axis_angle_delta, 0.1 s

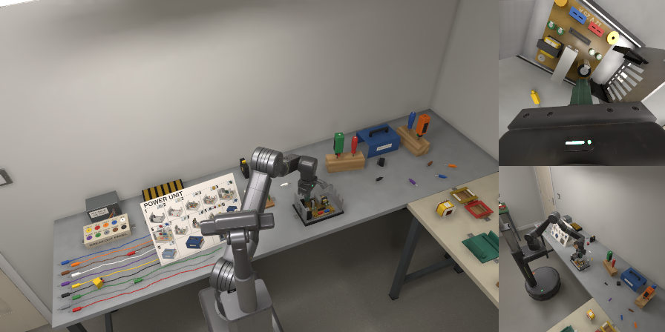R 446 -493 44, 0 0 -100, -59 81 0, 0. Base. Camera -722 110 1470, 71 -20 -67, -34 -94 -8

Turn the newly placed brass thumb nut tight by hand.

position: 0.0 0.0 -0.3; rotation: 0.00 0.00 -1.00 30.0
base: 0.0 0.0 0.0
